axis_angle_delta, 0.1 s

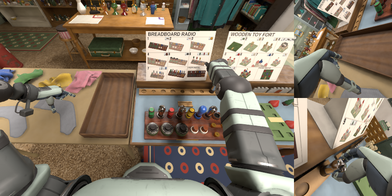R 651 -451 856, 0 0 -100, 26 -96 0, 32, tips 13 17 104, 21 62 105, 5 61 105, -8 34 52. L 402 387 975, 0 0 -100, -86 50 0, 61, tips 12 11 103, 13 -89 104, 5 -36 62, -9 -34 55. Base. Camera 128 13 1396, 59 0 -81, 2 -100 1

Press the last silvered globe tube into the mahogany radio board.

right position: -0.9 0.1 2.9; rotation: -0.01 0.01 1.00 5.0; gripper: 1.7; thumb: 0.1 1.8 -0.4; index: -0.1 -1.0 -0.2; middle: 0.0 -0.8 -0.2; ring: 0.0 0.0 -0.2
left position: 0.0 0.0 0.0; gripper: 6.1; thumb: 0.0 0.0 0.0; index: 0.0 -0.1 0.0; middle: 0.0 0.0 0.0; ring: 0.0 0.0 0.0
base: 0.0 0.0 0.0
